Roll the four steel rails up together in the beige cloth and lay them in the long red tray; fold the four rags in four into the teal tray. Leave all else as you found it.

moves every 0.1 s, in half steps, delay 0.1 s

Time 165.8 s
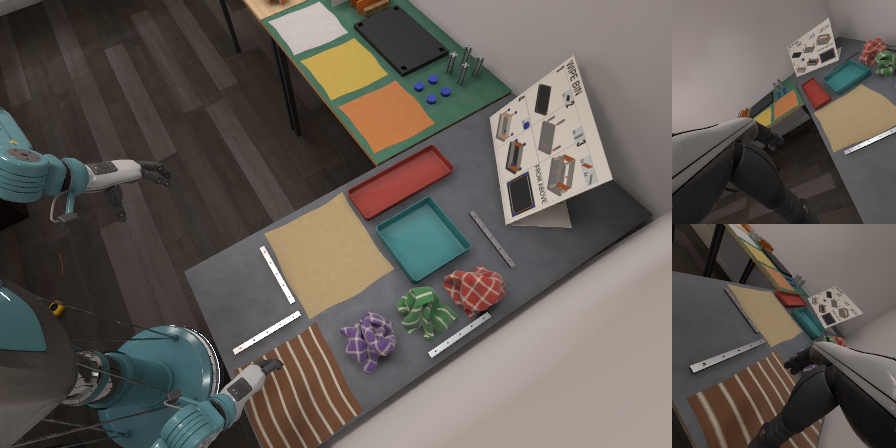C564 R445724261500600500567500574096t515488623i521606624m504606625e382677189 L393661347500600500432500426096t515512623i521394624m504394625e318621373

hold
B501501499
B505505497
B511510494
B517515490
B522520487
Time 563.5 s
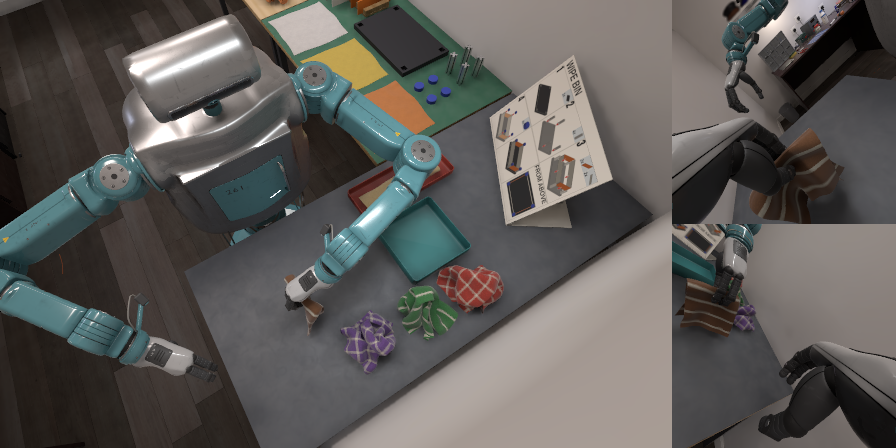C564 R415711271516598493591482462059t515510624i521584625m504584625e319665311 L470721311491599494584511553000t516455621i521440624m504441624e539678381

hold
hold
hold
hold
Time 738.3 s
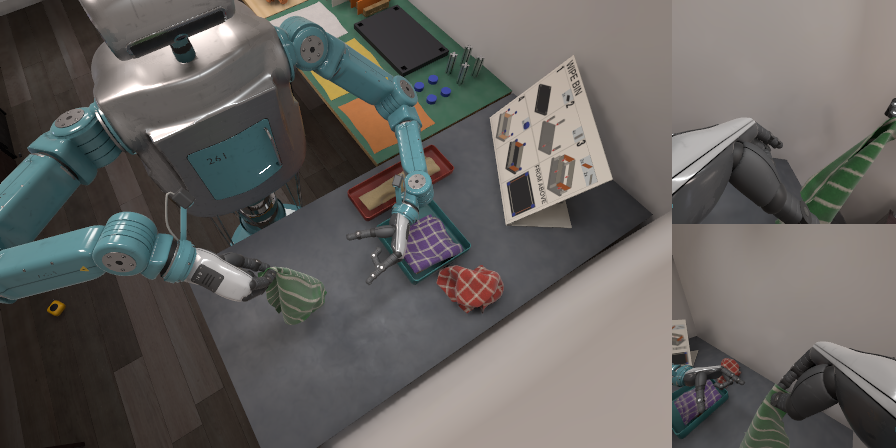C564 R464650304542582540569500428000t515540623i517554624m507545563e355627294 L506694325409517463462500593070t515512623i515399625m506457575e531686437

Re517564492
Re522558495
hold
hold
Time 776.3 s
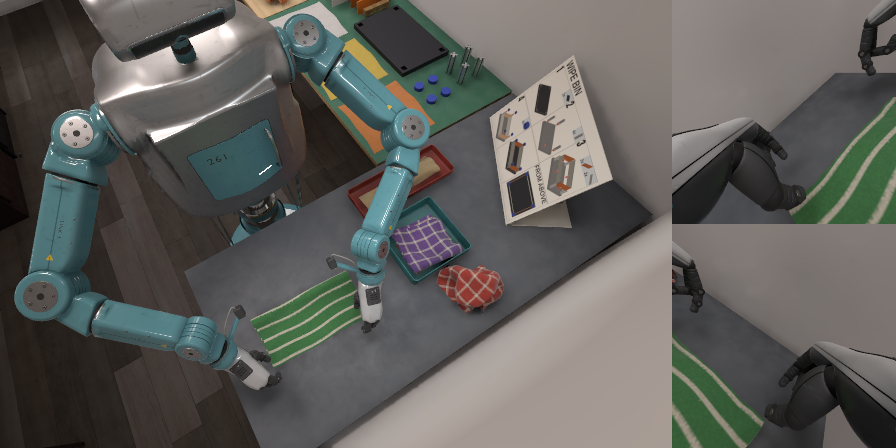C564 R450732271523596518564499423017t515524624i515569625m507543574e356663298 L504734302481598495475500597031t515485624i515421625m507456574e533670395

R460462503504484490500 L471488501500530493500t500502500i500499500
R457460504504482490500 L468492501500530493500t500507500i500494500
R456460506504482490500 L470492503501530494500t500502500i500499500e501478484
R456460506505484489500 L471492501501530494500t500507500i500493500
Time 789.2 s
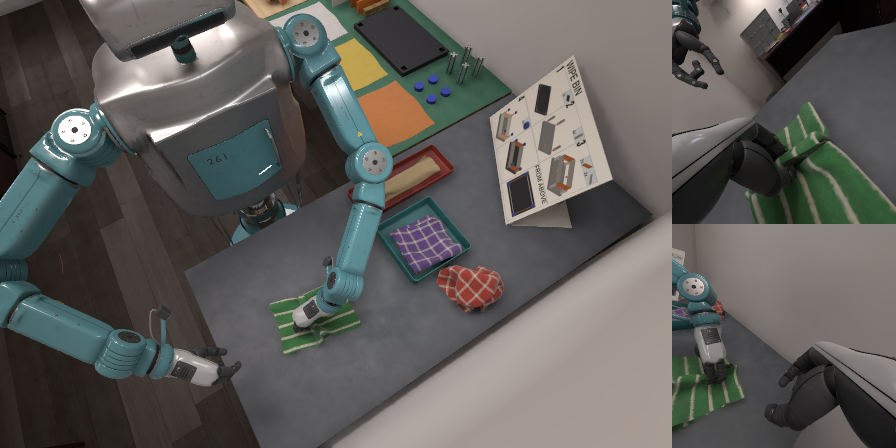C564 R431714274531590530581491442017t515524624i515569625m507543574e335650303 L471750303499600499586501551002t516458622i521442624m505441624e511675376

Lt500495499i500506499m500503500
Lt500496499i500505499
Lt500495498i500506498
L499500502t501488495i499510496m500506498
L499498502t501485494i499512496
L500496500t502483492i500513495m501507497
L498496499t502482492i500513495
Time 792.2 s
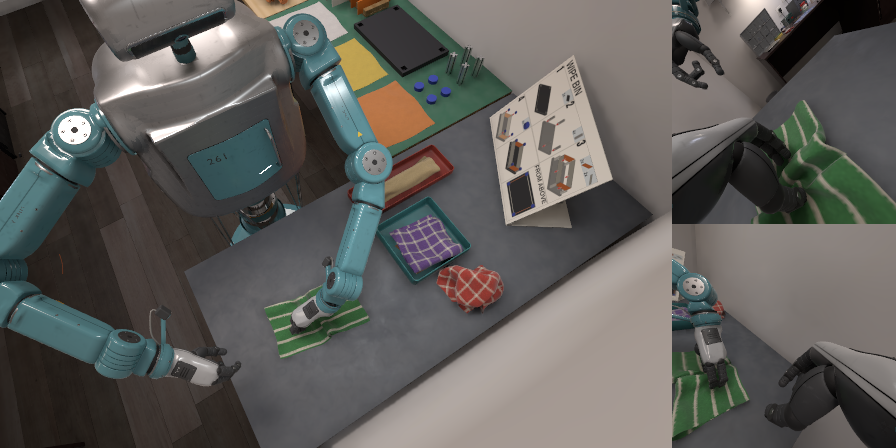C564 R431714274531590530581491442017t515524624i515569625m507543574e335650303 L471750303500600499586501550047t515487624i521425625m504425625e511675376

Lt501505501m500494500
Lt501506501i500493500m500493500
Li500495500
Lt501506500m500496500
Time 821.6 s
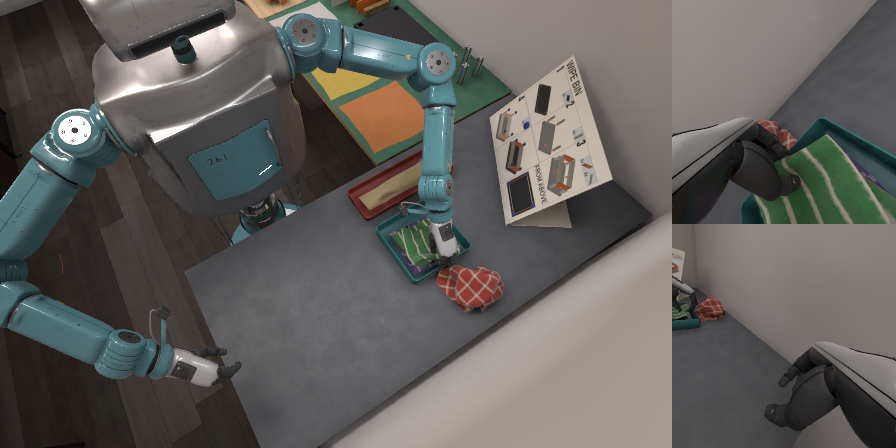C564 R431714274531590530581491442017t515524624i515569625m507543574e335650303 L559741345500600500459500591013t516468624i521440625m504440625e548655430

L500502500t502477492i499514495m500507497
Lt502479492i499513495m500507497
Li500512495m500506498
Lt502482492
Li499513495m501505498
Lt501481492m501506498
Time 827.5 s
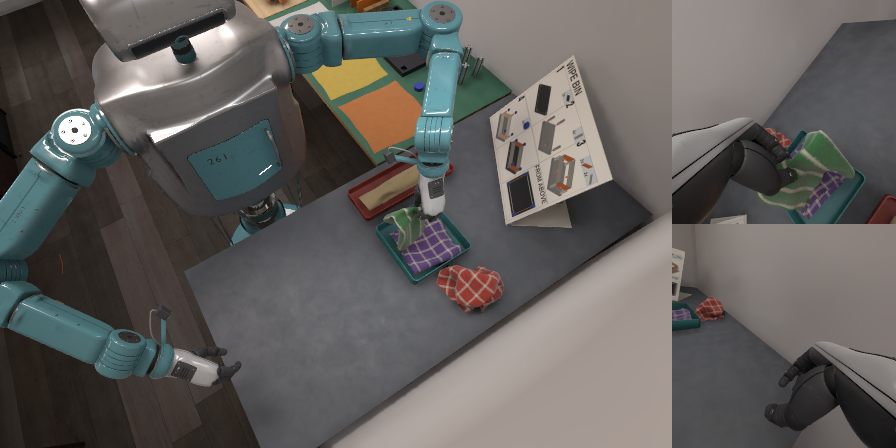C564 R431714274531590530581491442017t515524624i515569625m507543574e335650303 L540696358492596528472471591000t515460623i520445625m505446625e550638439

L454498469496532500500
L454498469496532500500e502496466
L454496469496532500500
L455496467494532501500
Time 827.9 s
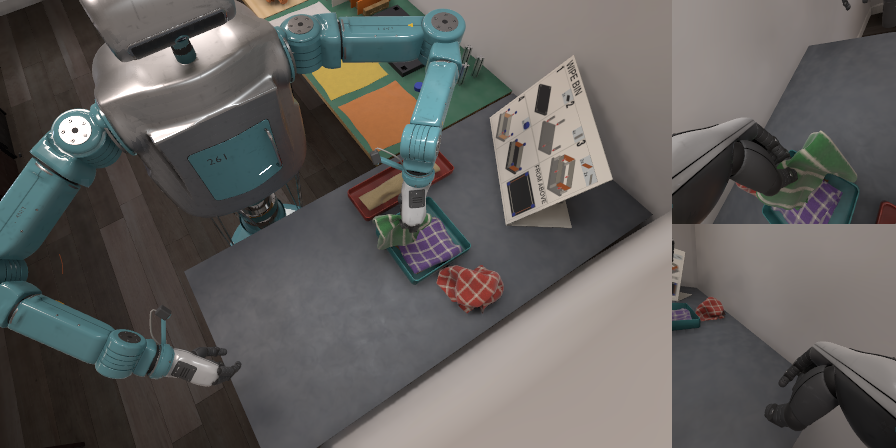C564 R431714274531590530581491442017t515524624i515569625m507543574e335650303 L531696352498596527492473596000t516460623i520445625m505446625e550638433

L456500468494532501500
L457504466493530500500
L457506466492528502500
L457510466492528505500
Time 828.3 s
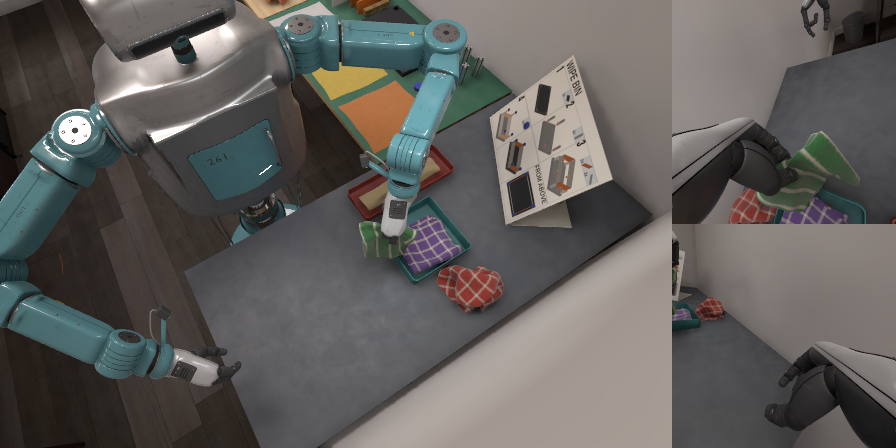C564 R431714274531590530581491442017t515524624i515569625m507543574e335650303 L520696344503598521517478596000t516460623i520445625m505446625e550639424

L458512465493528503500
L458512465492528502500
L460510466491526504500e493506465
L460510466491526504500
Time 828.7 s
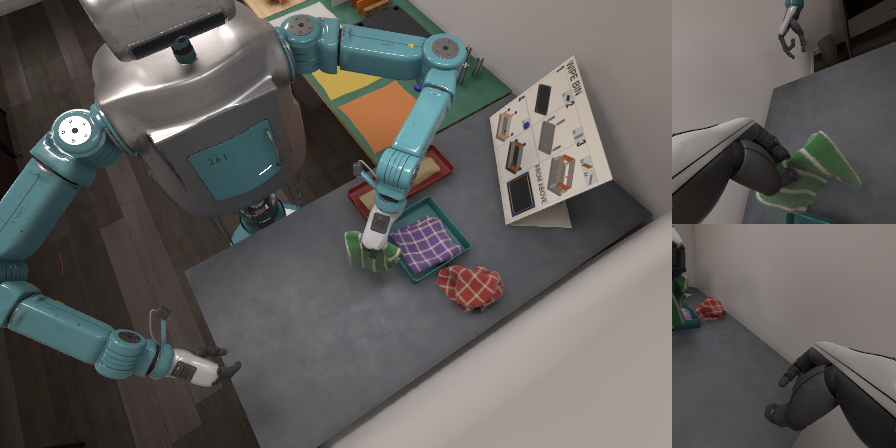C564 R431714274531590530581491442017t515524624i515569625m507543574e335650303 L513699337505599516535483592000t516460623i520445625m505446624e549641418

L460510466492526502500
L458512465493528503500
L460512466492526505500
L460512466492526505500
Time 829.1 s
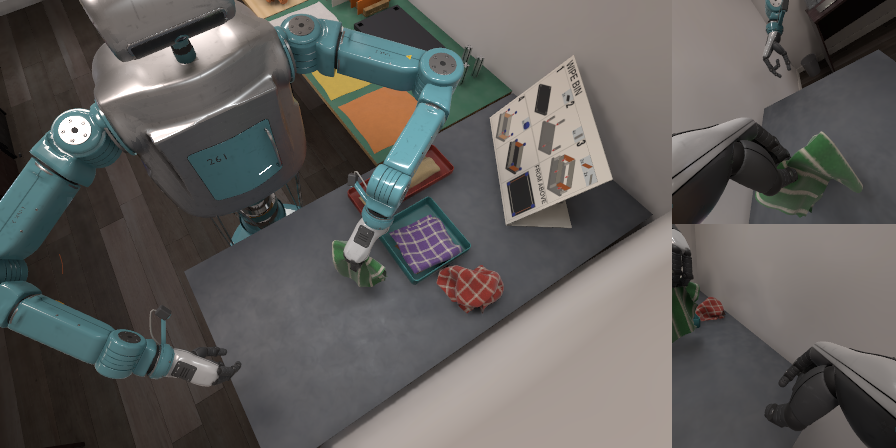C564 R431714274531590530581491442017t515524624i515569625m507543574e335650303 L504701330505599510553489584000t516460623i520445625m505447624e547644409

L459512467493524503500
L457512466495524504500
L457512466495524504500
L459514467495524504500e478510456
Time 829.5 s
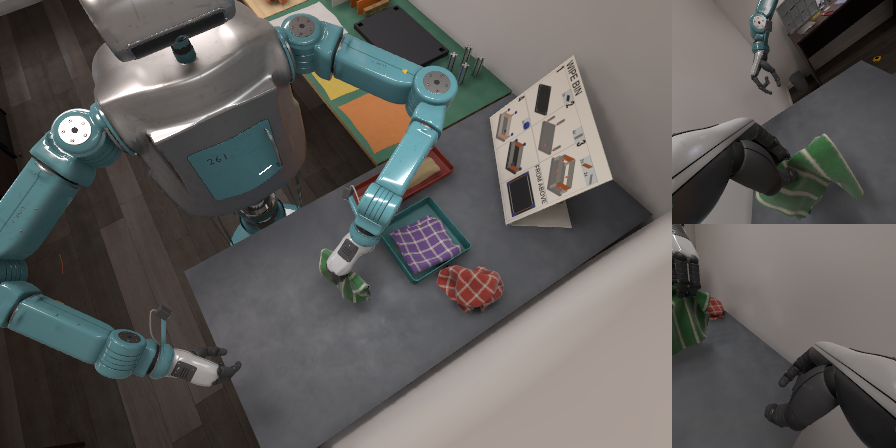C564 R431714274531590530581491442017t515524624i515569625m507543574e335650303 L494704321503600504569495572000t516460623i520445625m505447624e543648398

L458514469495524504500
L459512467495524504500
L457514466495524504500
L461512468495522504500
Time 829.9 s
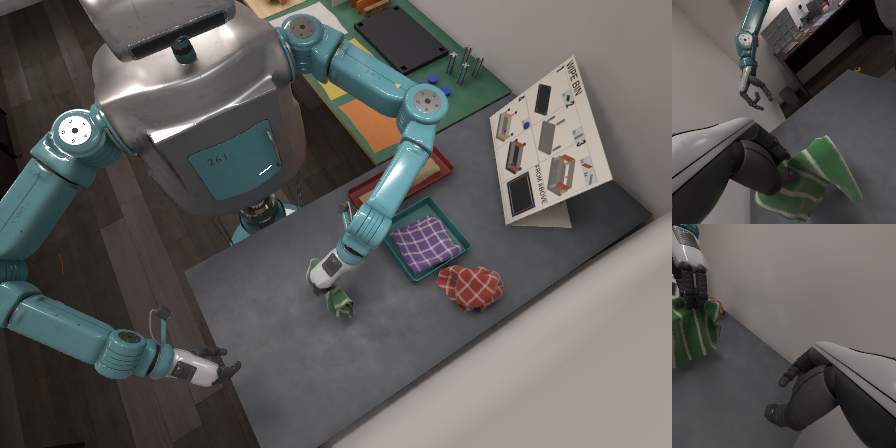C564 R431714274531590529581491442017t515524624i515569625m507543574e335650303 L485707314501600501581499558000t516460623i520445625m505447624e537651389

L476508482
L492502495500504500500
hold
hold
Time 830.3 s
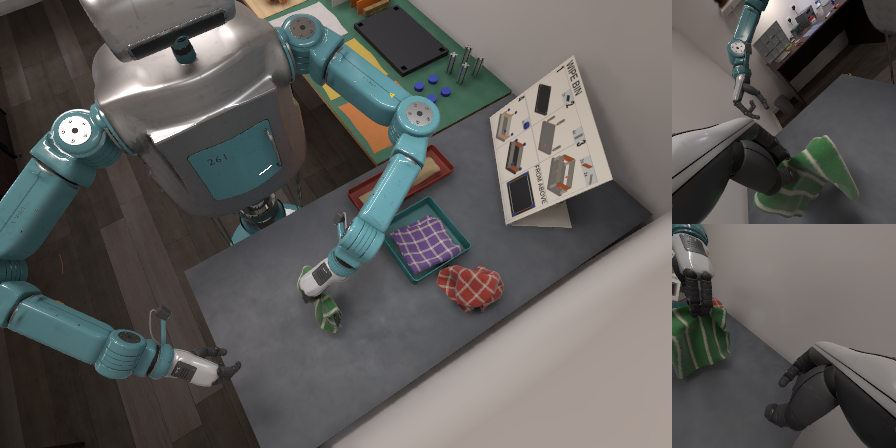C564 R431714274531590529581491442017t515524624i515569625m507543574e335650303 L481708312500600500585500553000t516460623i520445625m505447624e534653386

hold
hold
hold
L503500499
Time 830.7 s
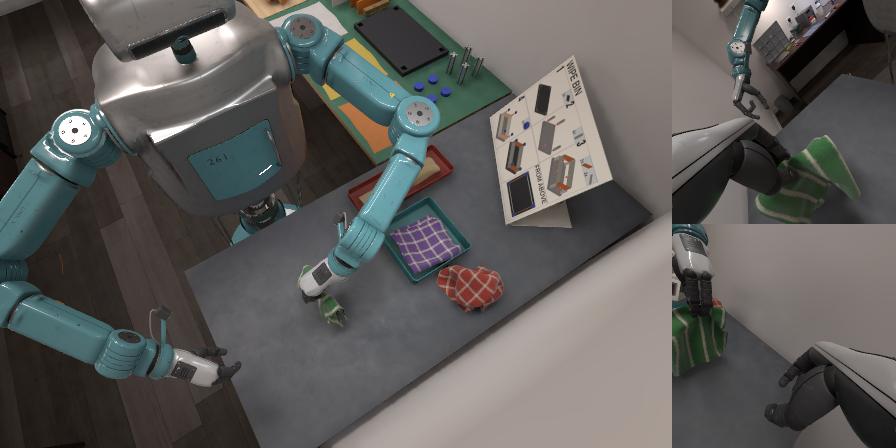C564 R431714274531590530581491442017t515524624i515569625m507543574e335650303 L481708312500600500585500553000t516460623i520445625m505447624e534653386

hold
hold
hold
hold
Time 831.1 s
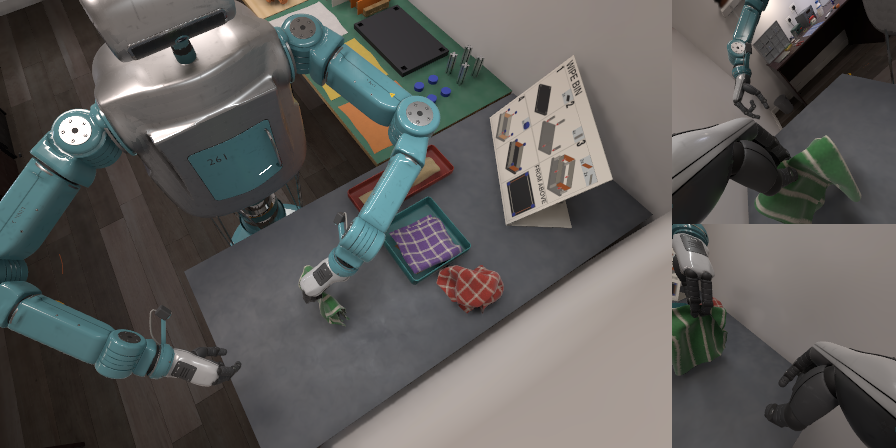C564 R431714274531590530581491442017t515524624i515569625m507543574e335650303 L482708312500600500585500553000t516460623i520445625m505447624e534653386

hold
hold
hold
hold
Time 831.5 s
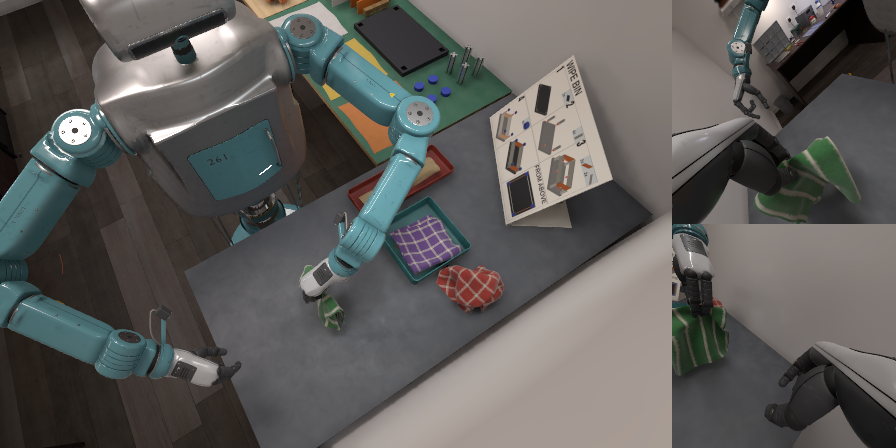C564 R431714274531590530581491442017t515524624i515569625m507543574e335650303 L482708312500600500585500553000t516460623i520445625m505447624e534653386

hold
hold
hold
hold
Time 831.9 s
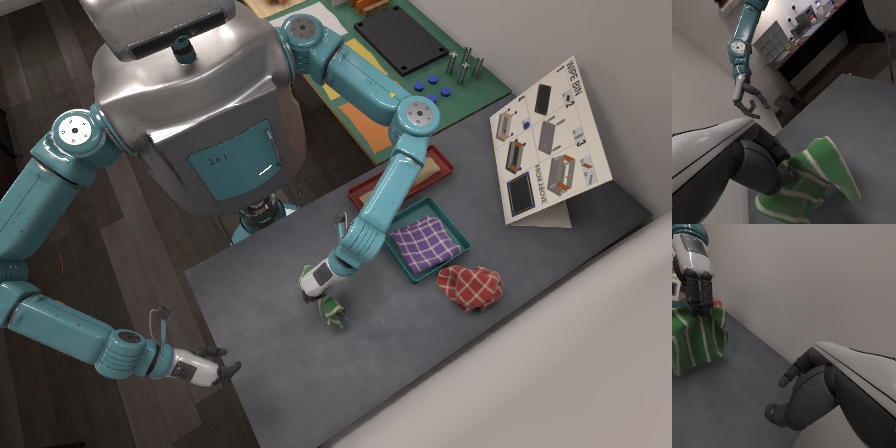C564 R431714274531590530581491442017t515524624i515569625m507543574e335650303 L482708312500600500585500553000t516460623i520445625m505447624e534653386

hold
hold
hold
hold
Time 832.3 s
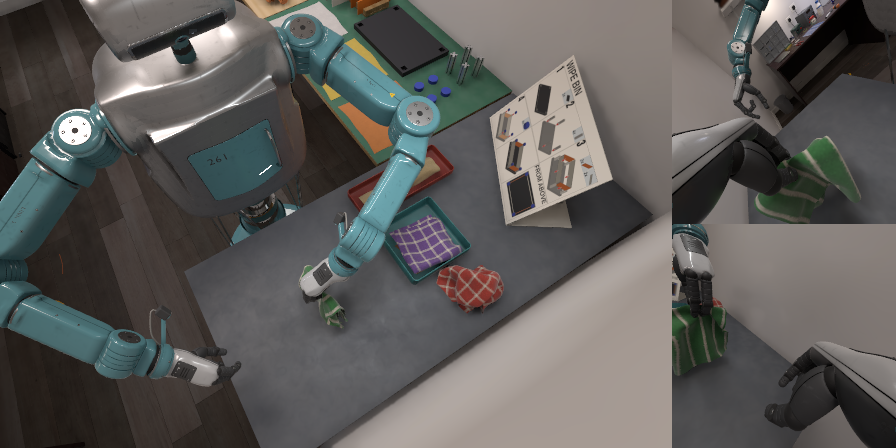C564 R431714274531590530581491442017t515524624i515569625m507543574e335650303 L482708312500600500585500553000t516460623i520445625m505447624e534653386

hold
hold
hold
hold
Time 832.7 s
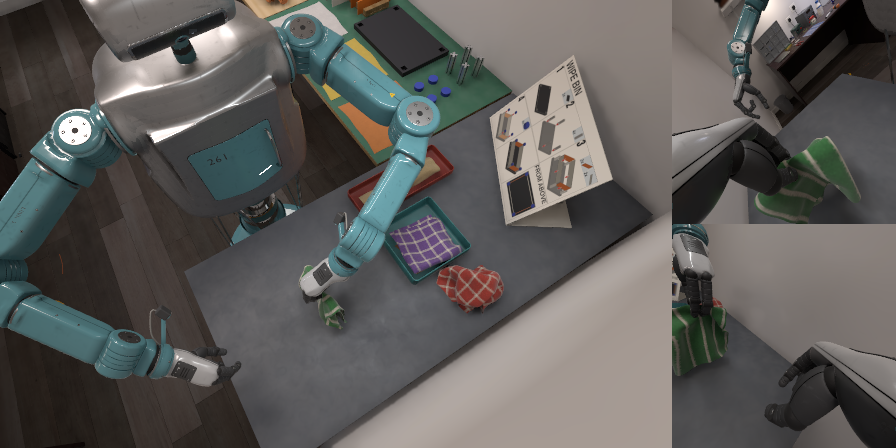C564 R431714274531590530581491442017t515524624i515569625m507543574e335650303 L482708312500600500585500553000t516460623i520445625m505447624e534653386

L517492518503488499500
L533484535504478498500
L542482543504474498500
L541484544506472499500
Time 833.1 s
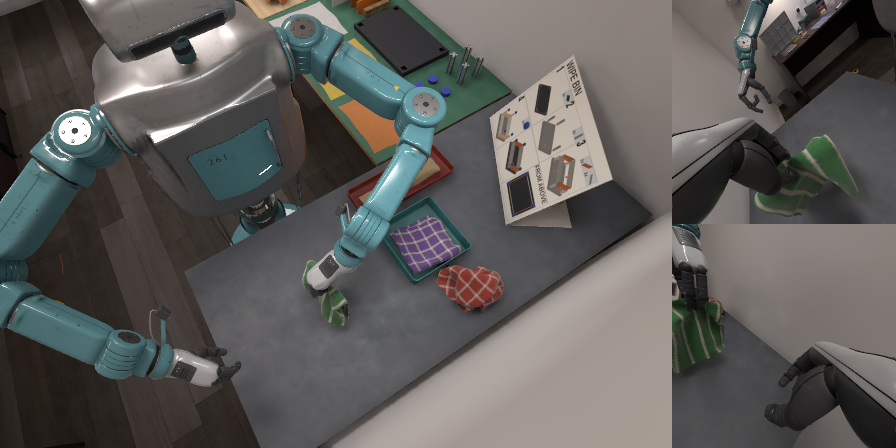C564 R431714274531590530581491442017t515524624i515569625m507543574e335650303 L487705318501600502577498564000t516460623i520445625m505447624e539650393

L540484542506472499500e529476551
L540482542506472499500e526474549
L540482542506472499500
L540484542507472500500
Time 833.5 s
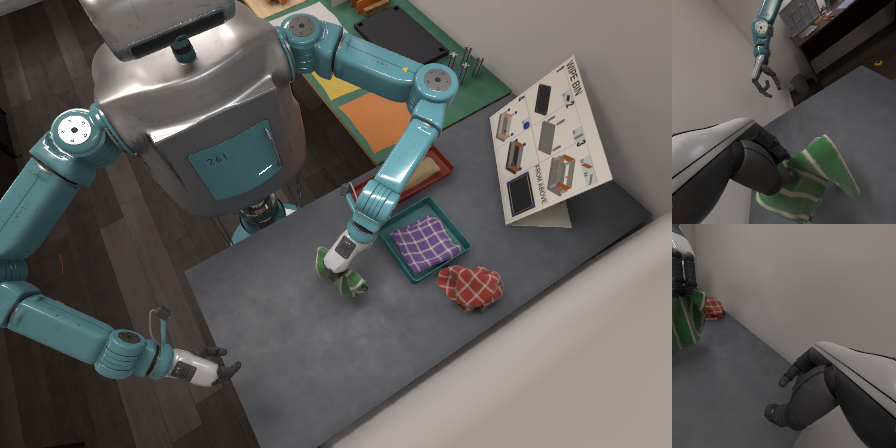C564 R431714274531590530581491442017t515524624i515569625m507543574e335650303 L496702327501600506561495579000t516460623i520445625m505447624e545646405

L541486540507472500500
L542488543507472500500
L542488543507470500500
L543488541509468501500
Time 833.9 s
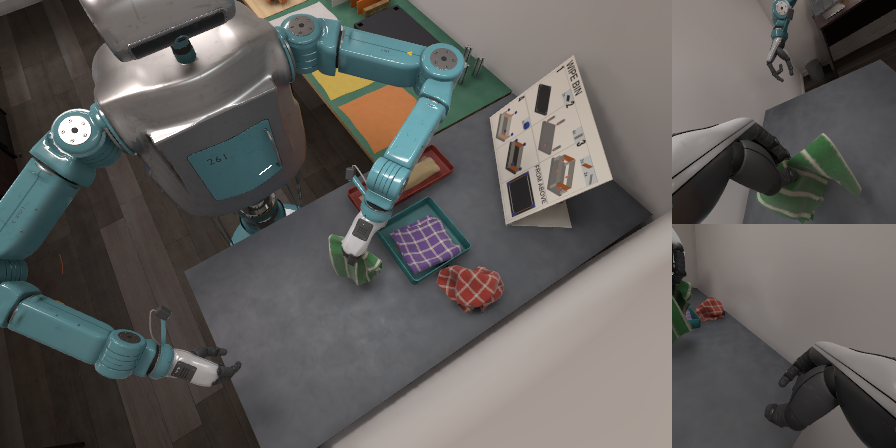C564 R431714274531590530581491442017t515524624i515569625m507543574e335650303 L504699335500599510546491589000t516460623i520445625m505447624e548644413

L543488541509470501500
L543488541509470501500
L543488544509470501500
L542490543507468500500
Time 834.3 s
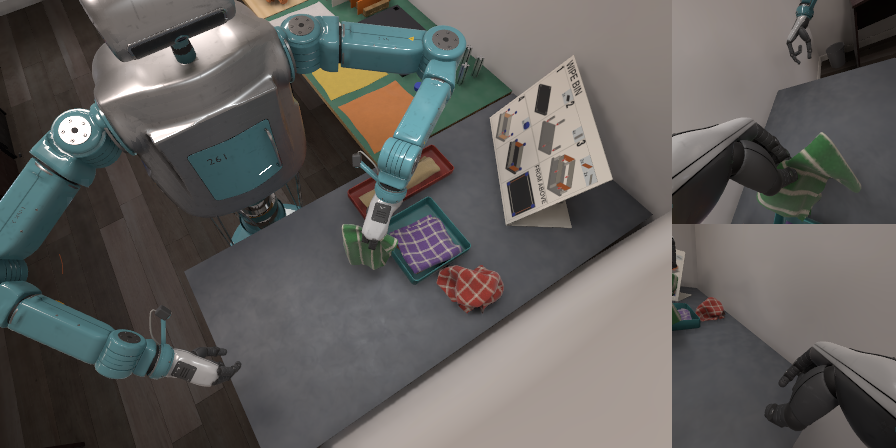C564 R431714274531590530581491442017t515524624i515569625m507543574e335650303 L514696345495599516521485597000t516460623i520445625m505447624e550641427

L543490541507468500500e501482548
L543492541509470501500
L541494540509470501500
L542498538506468501500
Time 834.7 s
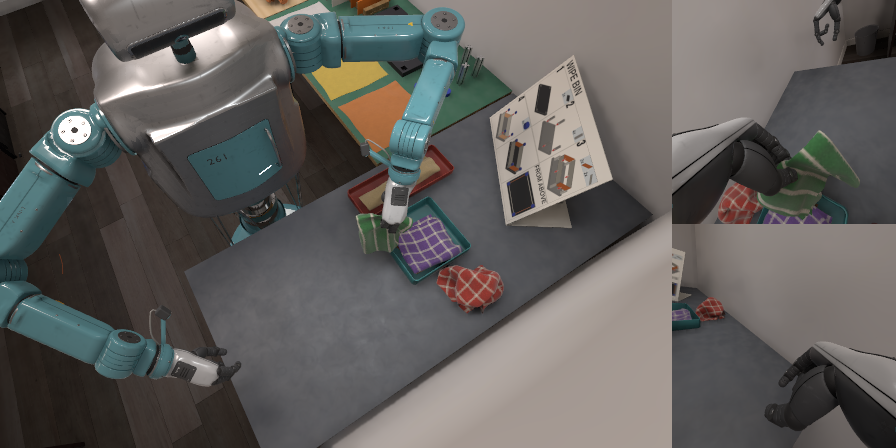C564 R431714274531590530581491442017t515524624i515569625m507543574e335650303 L522695353491598520501480598000t516460623i520445625m505447624e550638435

L543502536503468502500
L540504537503468502500
L539504536503468502500
L540506537503468502500
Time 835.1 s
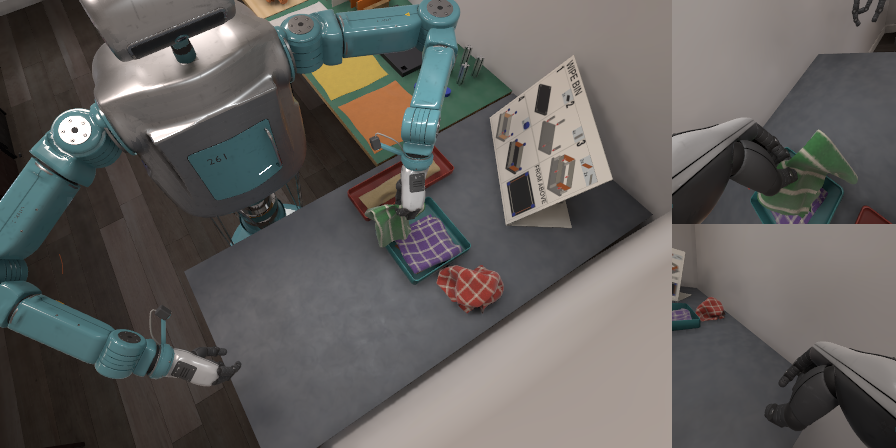C564 R431714274531590530581491442017t515524624i515569625m507543574e335650303 L532695362484597519475477594000t516460623i520445625m505447624e549638447

L540506537503468502500
L539506536502468501500
L536512532502472501500
L531520529502476501500
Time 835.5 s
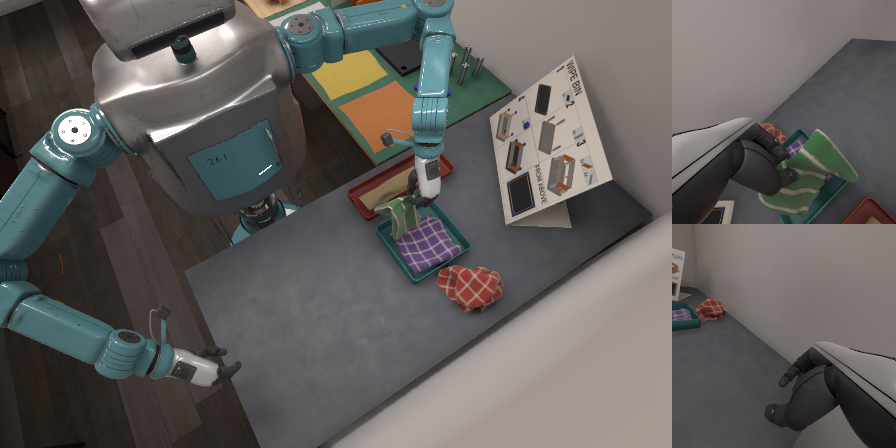C564 R431714274531590530581491442017t515524624i515569625m507543574e335650303 L540697369478596516455475586000t515460623i520445625m505447624e546638455

L524534522500484500500
L515542514498492499500
L507530507
hold
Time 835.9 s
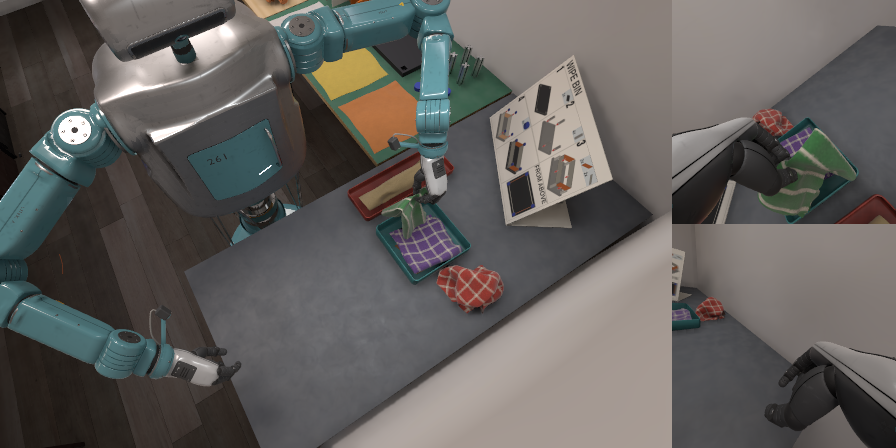C564 R431714274531590530581491442017t515524624i515569625m507543574e335650303 L544704373477596514448475582000t515460623i520445625m505447624e545638458

hold
hold
hold
hold
